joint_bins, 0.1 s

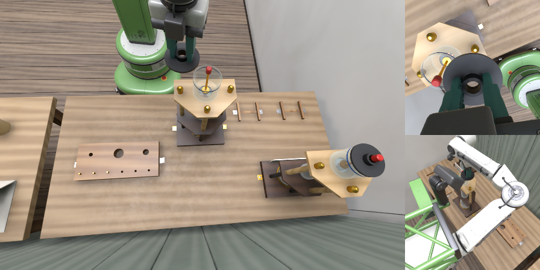R joints 0 106 -78 108 110 -96 119, 656 380 1203, 0 0 -100, -13 -99 0, 29. Torso joints 468. Base. Camera 964 424 1541, -31 4 -95, -7 100 7

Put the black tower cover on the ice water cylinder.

117 127 125 115 125 126 126 0 128 128 128 128
